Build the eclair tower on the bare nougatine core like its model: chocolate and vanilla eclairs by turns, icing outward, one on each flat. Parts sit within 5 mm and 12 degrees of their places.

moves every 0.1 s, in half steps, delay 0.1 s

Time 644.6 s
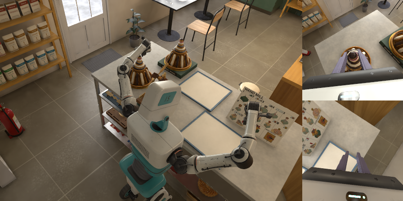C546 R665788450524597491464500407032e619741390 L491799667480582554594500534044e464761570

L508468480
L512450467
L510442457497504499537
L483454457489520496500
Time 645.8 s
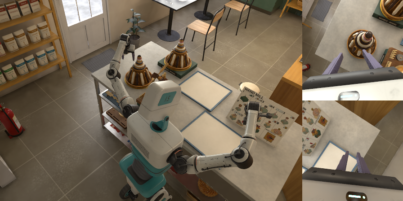C546 R665788450524597491464500407032e619741390 L466798652509595530597499474081e448766565

L477520498494520505500
L488510499496510502500
L496502500
hold
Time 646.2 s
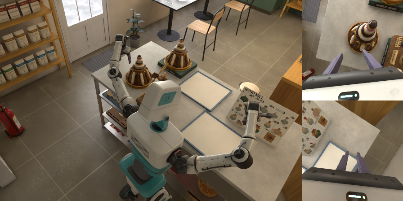C546 R665788450524597491464500407032e619741390 L462802651510597524593499462081e450766566

L500500500501500502500
hold
hold
L518482491502506499460
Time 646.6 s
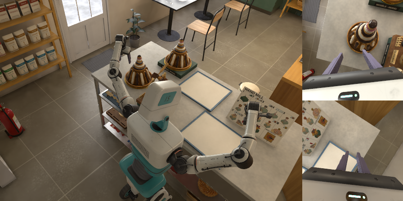C546 R665788450524597491464500407032e619741390 L461802651510597524593500462081e449766566

L541462479504514498460
L560444467505522497460
L573432458505528497500
L586424452504532495465
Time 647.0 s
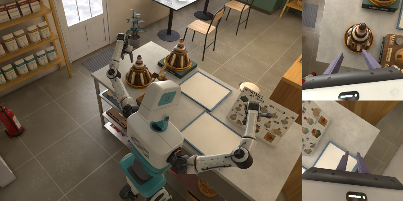C546 R665788450524597491464500407032e619741390 L471793646514596526587500451056e447765564

L592422447506534495500e507468496
L594422443506536495500e510464493
L594422439504536494500
L595426436504536494500
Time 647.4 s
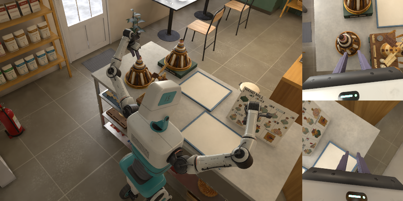C546 R665788450524597491464500407032e619741390 L491776634524594526572501431032e450758563

L596432433504536494500
L596438429502538495500
L596444424501540497500
L595454418499540498500
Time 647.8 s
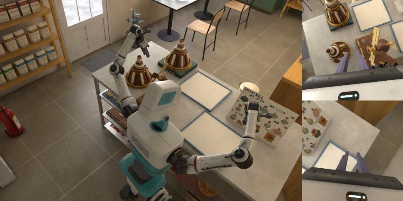C546 R665788450524597491464500407032e619741390 L512761619534592520550501413032e457750563

L594464412498540501500e537468493
L593478405499542503500e535472493
L591494400498542505500e537478497
L585512398496542509500e540486500
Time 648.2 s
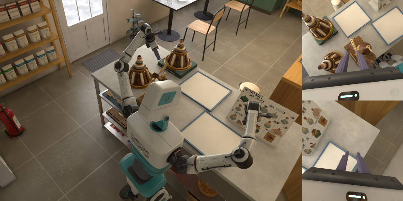C546 R665788450524597491464500407032e619741390 L532754599536593509521501402032e465744562

L582526400497542513500e546488501
L577540405499542516500e550490501
L574548406500544518500e556490501
L571558410502544521500e564490499
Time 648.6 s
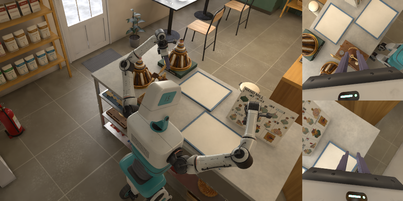C546 R665788450524597491464500407032e619741390 L550761577526596498489501401032e476741561

L568564414505542522500e572492495
L567570419507542523500e579494491
L565572424510544524500e589496486
L567574428513544525500e594498477
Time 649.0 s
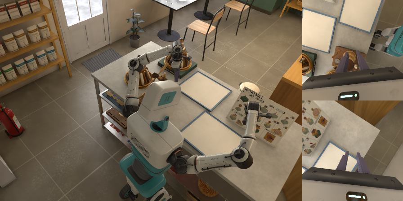C546 R665788450524597491464500407032e619741390 L564775559507600497457501410032e494740559

L566576431514544524500e595492463
L565578433518544522500e594490452
L565578438519542520500e596498447
L563576443520540517500
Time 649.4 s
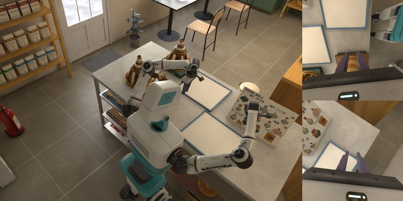C546 R665788450524597491464500407032e619741390 L579792543490599511430500429032e516739549

L558568450519536515500
L546556459517530512500
L536542468514524506500
L520522483508512503500
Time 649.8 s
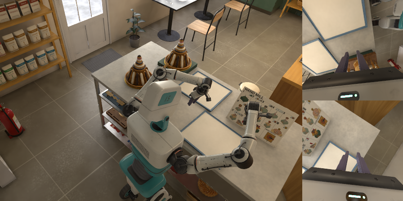C546 R665788450524597491464500407032e619741390 L590806533483595527414500449032e531743539

L507508496
hold
hold
hold
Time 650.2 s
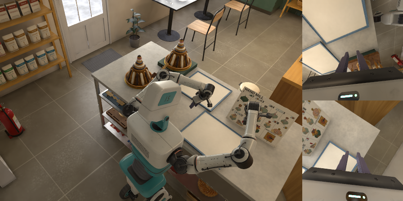C546 R665788450524597491464500407032e619741390 L592808532483594530413500452032e532743538

hold
B500500498
B500500493
B500500485
L499500498500502500500 B500500476
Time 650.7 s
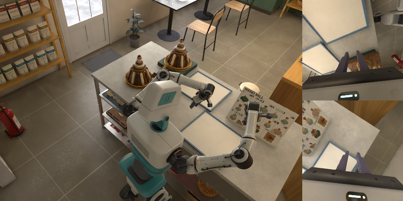C546 R665788448524597490462500407032e617741387 L593808531484594530412500453032e534743537

R501500497 L501500497 B500500468
B500500461
B500500454
R499500498 B500500447
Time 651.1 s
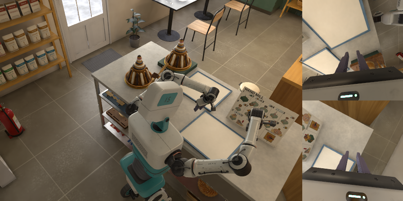C546 R665788431523597488453500412032e610741375 L602808521488594532407500463032e545743534

B500500441
B500500436
B500500431
R499500498 B500500427
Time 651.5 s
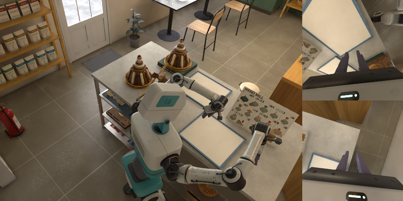C546 R660788403520597484437500422032e595741356 L615808503494594534402500481032e562743525

L501500497 B500500424
B500500421
B500500419
B500500417
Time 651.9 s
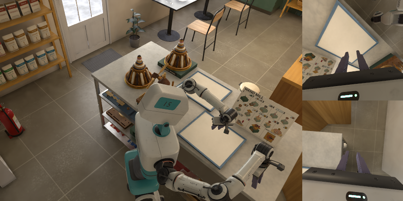C546 R646788368516597480421500439032e572741338 L626808476501594534400500504032e580743510

B500500417
B500500418
B500500420
B500500422
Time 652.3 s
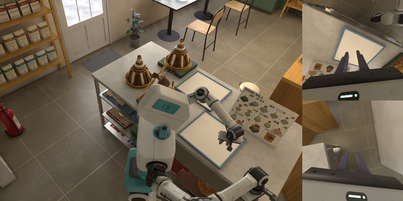C546 R623788336510597476408500460032e544741326 L631808446510594533404500529032e595743490

B500500424
B500500428
B500500432
L501498502 B500500438
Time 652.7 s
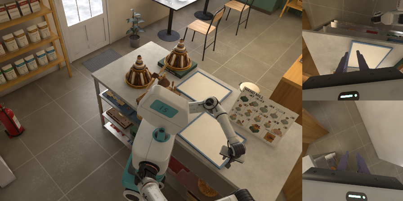C546 R596788313505597475402500482032e518741321 L628808418517594530413500550032e603743470

B500500443
R503500501 L501500502 B500500450
B500500456
B500500464
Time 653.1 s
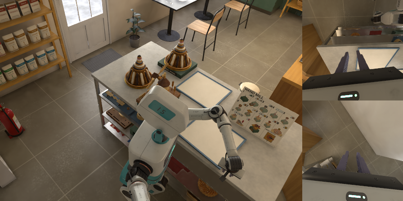C546 R574788301501597474400500499032e499741321 L622808399522594526423500564032e606743455

B500500471
R501500502 L501500502 B500500479
B500500487
R503500501 L501500502 B500500495
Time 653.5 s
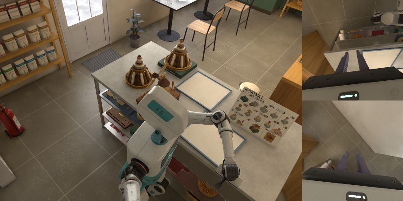C546 R562788296499597474400500507032e490741322 L619808390524594524428500570032e607743448

L501500502 B497500499
B492500499
B485500497
B479500495
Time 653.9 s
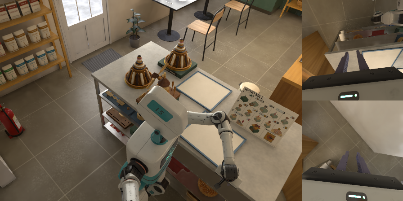C546 R560788297498597474400500508032e487741324 L617808391524594524429500570032e604743450

B474500495
B468500494
B463500493
B458501491
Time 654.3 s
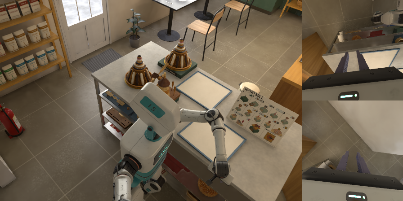C546 R547789303497597474400500509032e474741332 L606808396524594524430500571032e593743456

B453501491
B448500490
B444500489
B441501488
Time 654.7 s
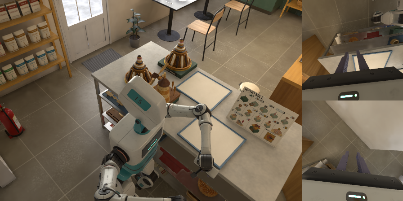C546 R526788314497597474401500512032e452741346 L587808405525594523432500573032e575743466

B438501488
B435501487
B432501487
B430501486
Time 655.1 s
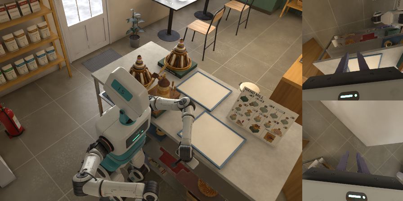C546 R498788330496597474401500516032e426741365 L563808418526594522435500576032e553743480

B428501486
B427501486
B427501486
B427501486
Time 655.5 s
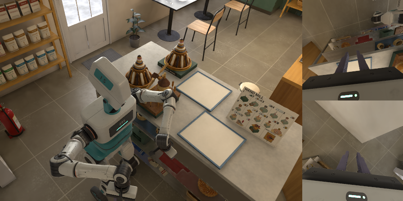C546 R467788349495597475402500520032e396741387 L536808435527594521438500579032e529743496

B427501486
B428501486
B430501486
B432500486
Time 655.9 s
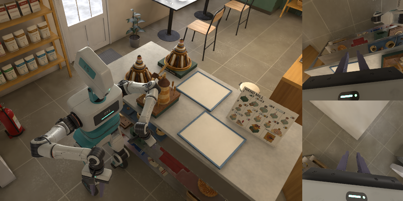C546 R437788369494597475403500524032e368741410 L509808452528594520442500581032e505743514

B434500487
B436501488
B439501488
B443501489
